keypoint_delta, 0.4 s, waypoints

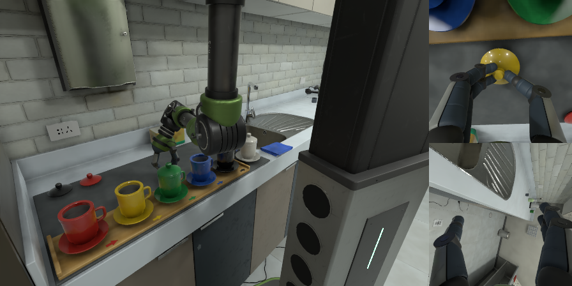R 510 229 1046, 17 52 83, 11 -85 51, 126, tips 0 -75 146, 12 74 147, -12 74 147. L -199 433 750, 0 100 0, -82 0 -57, 10, tips 0 13 144, 12 -14 146, -12 -13 146. Base. Camera 482, 0 39 92, 100 1 0

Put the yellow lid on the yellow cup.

R500500500i500500500m500500500 L493404477508499506492499495t500489495i500509497m500509497 B500500500
